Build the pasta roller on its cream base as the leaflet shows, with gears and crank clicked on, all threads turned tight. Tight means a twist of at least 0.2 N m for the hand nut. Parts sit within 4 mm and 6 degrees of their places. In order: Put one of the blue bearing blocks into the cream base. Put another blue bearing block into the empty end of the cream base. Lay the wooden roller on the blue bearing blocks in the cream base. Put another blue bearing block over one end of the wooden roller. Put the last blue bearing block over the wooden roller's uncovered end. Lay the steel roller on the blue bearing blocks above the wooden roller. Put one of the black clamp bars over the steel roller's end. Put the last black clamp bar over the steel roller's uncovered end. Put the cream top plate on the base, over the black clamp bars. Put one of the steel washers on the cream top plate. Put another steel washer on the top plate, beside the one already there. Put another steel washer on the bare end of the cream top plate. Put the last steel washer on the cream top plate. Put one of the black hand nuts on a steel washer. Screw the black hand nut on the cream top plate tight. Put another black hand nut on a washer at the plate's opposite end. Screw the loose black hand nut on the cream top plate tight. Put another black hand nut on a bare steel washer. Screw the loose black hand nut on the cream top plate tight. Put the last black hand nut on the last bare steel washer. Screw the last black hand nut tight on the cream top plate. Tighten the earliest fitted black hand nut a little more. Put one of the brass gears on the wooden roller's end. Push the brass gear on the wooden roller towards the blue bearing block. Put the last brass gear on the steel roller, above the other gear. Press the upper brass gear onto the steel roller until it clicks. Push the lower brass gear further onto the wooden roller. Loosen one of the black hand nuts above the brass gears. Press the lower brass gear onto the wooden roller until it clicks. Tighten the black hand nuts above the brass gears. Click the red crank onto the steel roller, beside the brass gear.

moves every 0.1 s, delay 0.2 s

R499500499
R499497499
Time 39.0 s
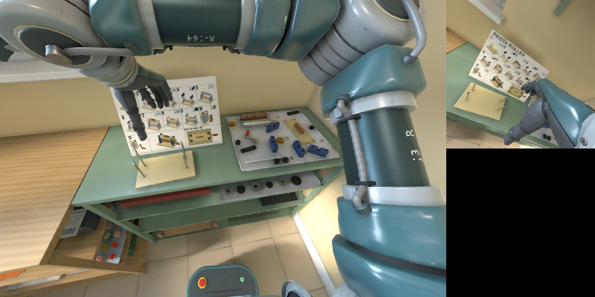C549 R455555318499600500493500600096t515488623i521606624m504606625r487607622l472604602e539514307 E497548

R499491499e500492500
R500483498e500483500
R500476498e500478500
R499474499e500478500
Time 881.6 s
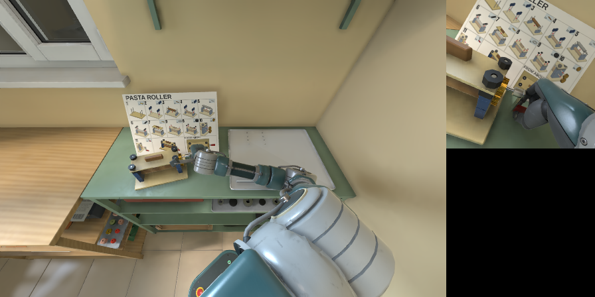C551 R464648352475596515483481597005t515532624i516559625m507545563r490543556l478542551e562618305 E461550

R498499497
R497498496
R496498497
hold
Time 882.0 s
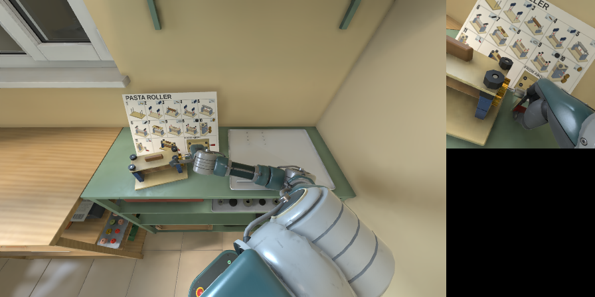C551 R463648352475596515483481597005t515532624i516559625m507545563r490543556l478542551e561618305 E461550

R501499498
hold
hold
hold
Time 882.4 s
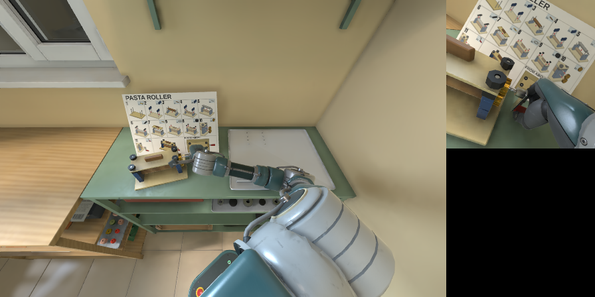C551 R463648351475596515483481597005t515532624i516559626m507545563r490543556l478542551e560619305 E461550

hold
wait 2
R500499499501501498500
R501499499501501497500
R501499499501501496500
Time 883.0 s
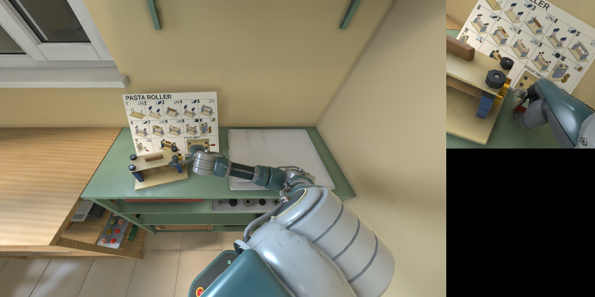C551 R463648351476596515483481597005t515532624i516559626m507545563r490543556l478542551e561619305 E461550

R501499500501502496500
R501500500501502496500
R501500499501501497500
R500501499
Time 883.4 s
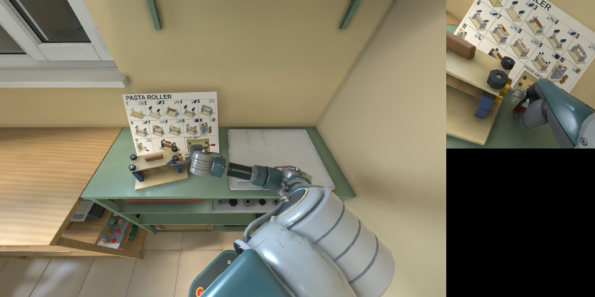C551 R463648352481597517484480597005t515532624i516559626m507545563r490543556l478542551e559619306 E461550

R498501499
R497501498
R497500498
R496499498t504523492
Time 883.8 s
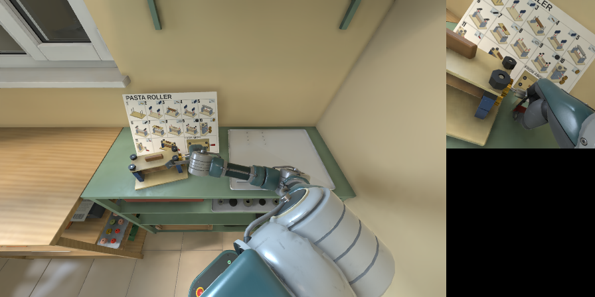C551 R463648352483597517484480597005t515532624i516559626m507545563r490543556l478542551e557620306 E461550

R495499498
R495499498
R495499498
R495499498
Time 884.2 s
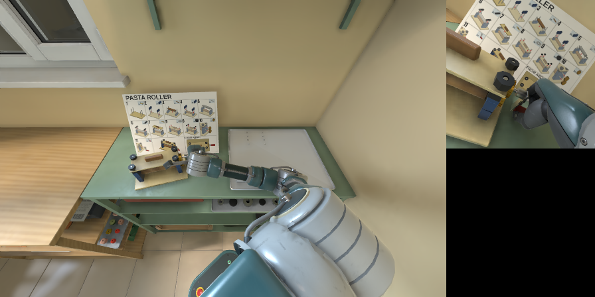C551 R461649351483597517484480597005t516532624i516558625m507545563r490543556l478542551e556620306 E461550

R496499498
R498499498
hold
hold
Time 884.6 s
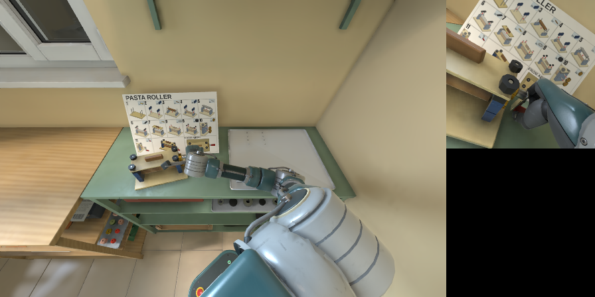C551 R460648351483597517484480597005t516531624i516558625m507545563r490543556l478542551e554621306 E461550

hold
R499498498t502520493i503482493
R500497498t502517494i503485494
R500497498t502515495i502486495
Rt501514496i501488496
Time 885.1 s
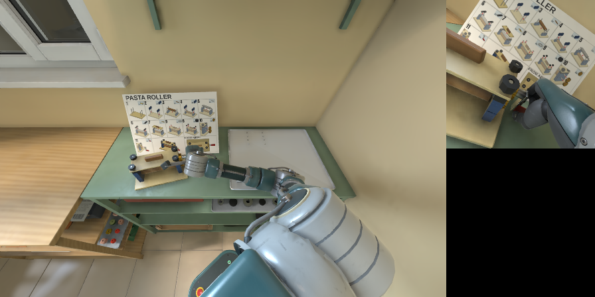C551 R460648351483597517484480597005t516531624i516558625m507545563r490543556l478542551e554621306 E461550

Rt502513496
Ri502489496
Rt502512497i502489497
Ri502490497
hold
Rt502514496i502488496
Rt503521492i503481492r500500501l500500501
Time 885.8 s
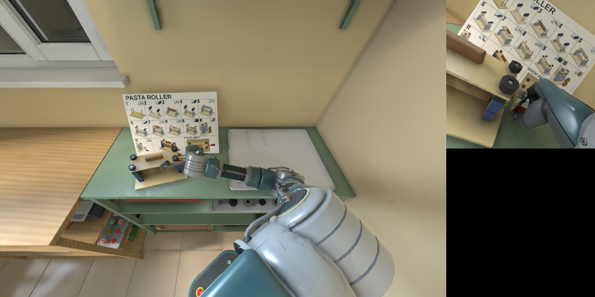C551 R460648350483597517484480597006t516531625i516559626m507545563r490543556l478542551e554621306 E461550

Rt503524491i503478491
R499498499501500498500t503525491i503477491
R498498498501501497500r500500499l501500500
R498498498501500496500
R497498498501500496500t502523492
R497498498501500496500t501521492i496479490
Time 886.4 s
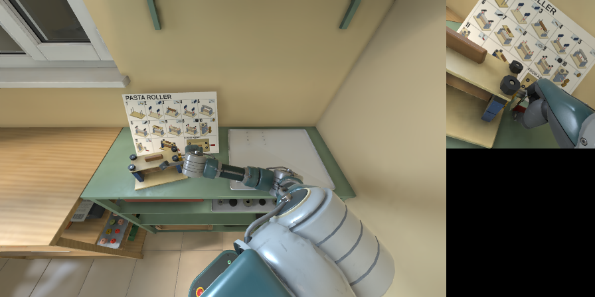C551 R460648350486597518484480597004t517532624i523558626m507545563r490543556l478542551e552621306 E461550

R497497498501500497500t501520493i496481492
R497498498501499498500t502519494i493483492
Rt503520493i492483492
Rt507520494i499485494
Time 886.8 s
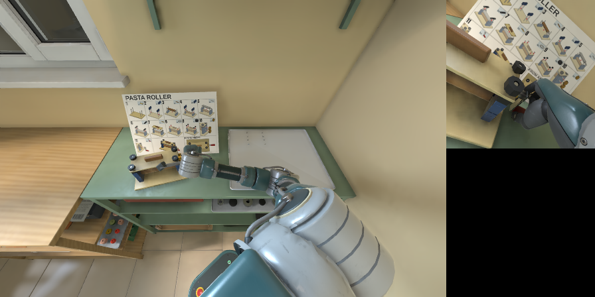C551 R459648350491598519483479596005t516530625i523557626m507545563r490543556l478542551e550622307 E461550

Rt509521493i502486495
Rt510524492i503485494
Ri502484494
hold
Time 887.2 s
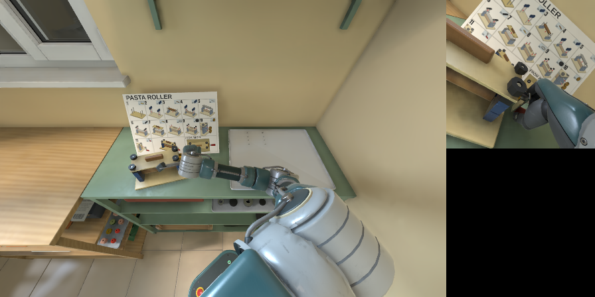C551 R459648350491598520482479596006t514530625i516557626m507545563r490543556l478542551e550622307 E461550

R501498499t508522492
hold
R502499499t509521493i503485494
hold
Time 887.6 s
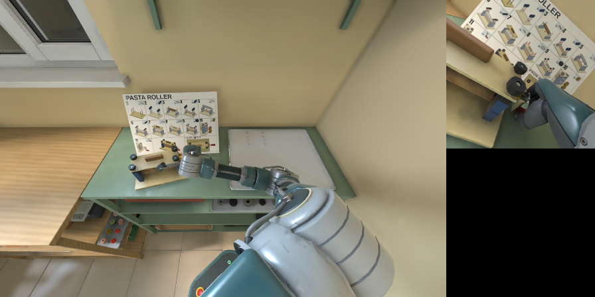C551 R460647350491598520482479596005t514531625i516557626m507545563r490543556l478542551e550622307 E461550

R502499499
Rt507523492i502483494
R502499499t507525490i502481492
R502499500t507526490i502480492
R500499499t506524491i502481492
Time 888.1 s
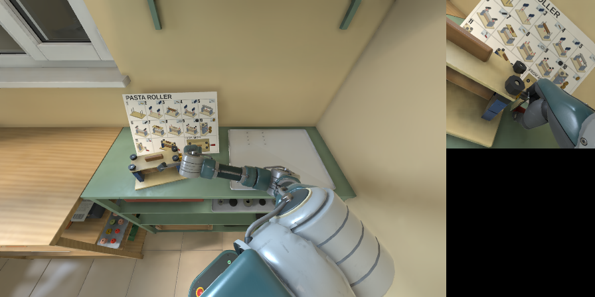C551 R460648350491598520482479596005t516531625i517558626m507545563r490543556l478542551e551621307 E461550

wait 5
Rt505518494i502486495
Rt502506499i501495499
Rt500499500i500501500
Rt500499500i500501500
R500499499t500499500i500502500
Rt500498500i500502500
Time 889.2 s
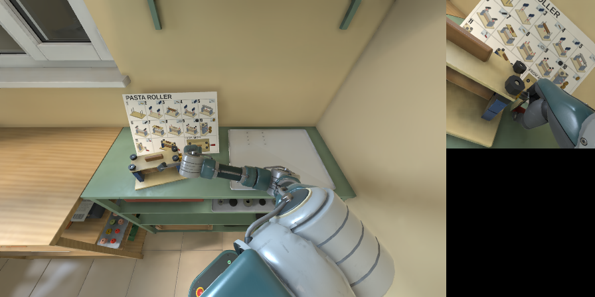C551 R460648350492598520482479596007t516529625i516559626m507545563r490543556l478542551e551622307 E461550

Rt500495499i499507499m500500502r500499501l500499501
Rt499494499i499509499m500499505r500499502l500498504
Rt499497500m500499504r500498506l500499503
Rt499500500m499499507r500499504l501499505
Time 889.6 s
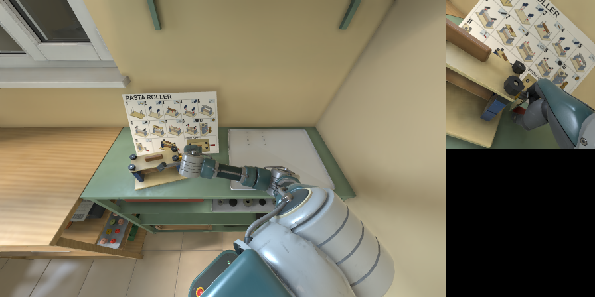C551 R460647351492598520482479596011t516527625i516562626m507545563r490543556l478541551e550622307 E461550

R501498499t500499500i500503500r500497504l501499504
R505489499500500503500t500493500i500508500m499500505r500498503l501499504
R512480500500500506500t500493500m500500502r500499503l500500502
R519474498501500509500m500500502l500500502
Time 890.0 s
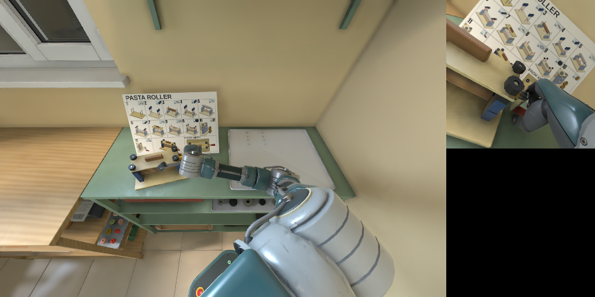C551 R460647351492598520482479596018t515524624i515570625m506543571r490540561l479539557e550621307 E461550

R523472496501499513500l500500501
R525472493501499515500r500501501
R525473492501499516500r500501501
R525473492502499517500r500501501
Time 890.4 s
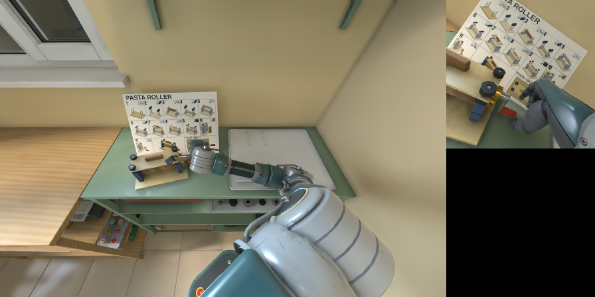C551 R467637351478596520485476596028t515517624i515577625m506543574r490539564l479539559e562617306 E461550

R524474493502500517500r500500501
R520478494501500514500
R514483495500499510500e529475489
R507491496500499505500e517484494
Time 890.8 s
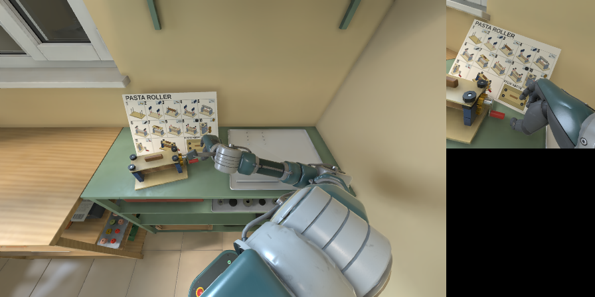C551 R477625348456587522491471595028t515517624i515577625m506543574r490540566l479539560e582607300 E461550

R502497498501500502500e507494497
hold
hold
hold
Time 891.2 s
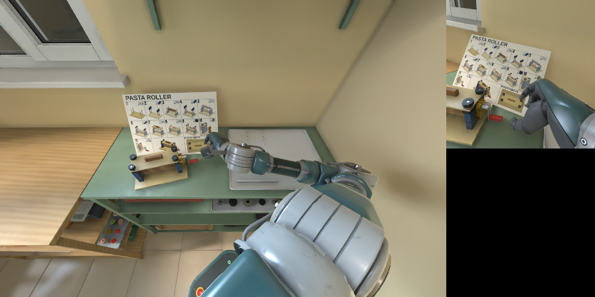C551 R481620347447582522493469595028t515517624i515577625m506543574r490540566l479539560e589600298 E461550

hold
hold
hold
hold
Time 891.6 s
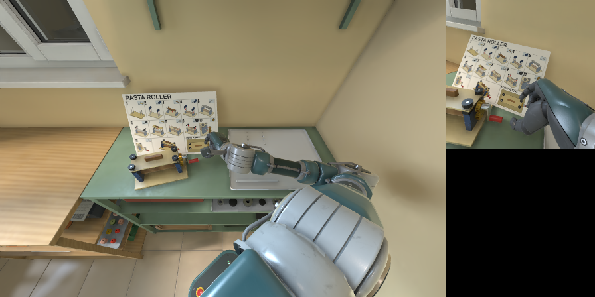C551 R481620347447582523493469595028t515517624i515577625m506543574r490540566l479539560e589600298 E461550

hold
hold
hold
hold
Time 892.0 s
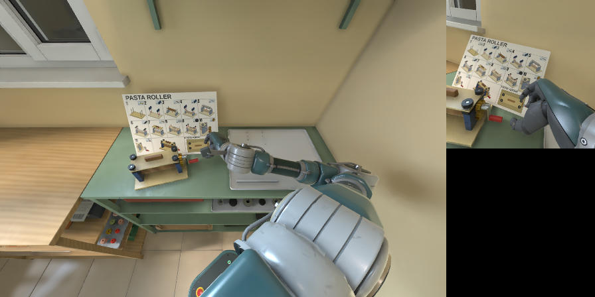C551 R481620347447582523493469595028t515517624i515577625m506543574r490540566l479539560e589600298 E461550

done
